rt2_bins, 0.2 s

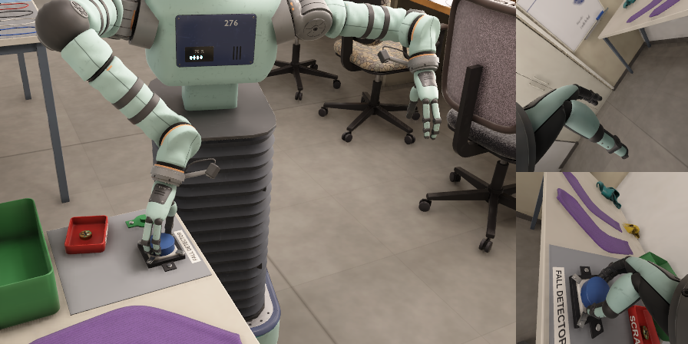R 514 -162 29, 1 0 -100, 84 -55 1, 46, tips 7 9 104, 19 66 105, 5 69 105. L 381 411 180, 0 0 -100, -100 0 0, 81, tips 13 10 103, 18 -89 104, 3 -89 105. Base. Camera 1423 -189 718, -84 20 -51, 21 98 4

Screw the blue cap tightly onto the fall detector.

0 128 128 128 128 128 128 158 127 124 130 128 131 129 128 130 129 128 128 128 128 128 128 0 128 128 128 128 128 128 128 128 128 128 128 128
